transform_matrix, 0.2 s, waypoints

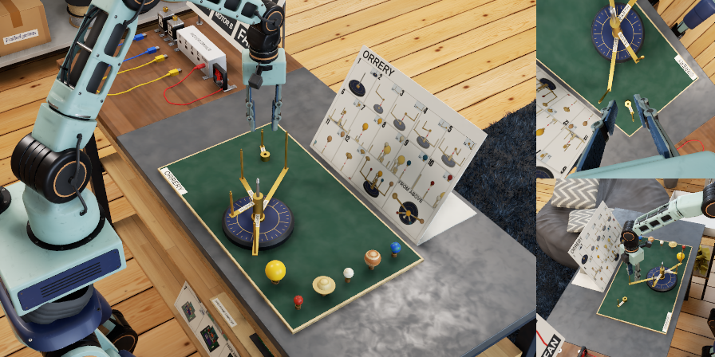R 553 100 181, -1 -1 -100, -86 50 0, 38. Base. Camera -186 -1033 1242, 41 61 -68, 84 -55 1
matrix: -0.503 -0.864 -0.006 0.553 -0.864 0.503 -0.008 0.100 0.010 0.001 -1.000 0.181; gripper: 0.038
base: 0.000 0.000 0.000

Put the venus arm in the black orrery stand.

matrix: -0.605 -0.796 0.005 0.579 -0.796 0.605 -0.006 0.135 0.001 -0.007 -1.000 0.161
